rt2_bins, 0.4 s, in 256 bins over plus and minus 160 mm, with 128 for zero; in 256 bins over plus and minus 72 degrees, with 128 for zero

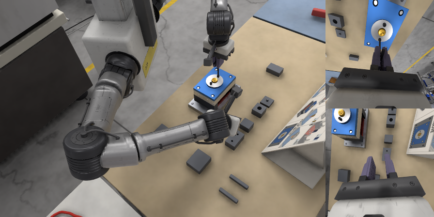R 430 -304 179, 16 63 -76, 97 -24 0, 26. L 373 -61 189, 0 -1 -100, -92 40 0, 4. Base. Camera 459 -827 967, -25 55 -80, 96 22 -15

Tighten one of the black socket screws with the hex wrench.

0 128 128 128 128 128 128 184 129 128 128 128 128 128 255 128 128 128
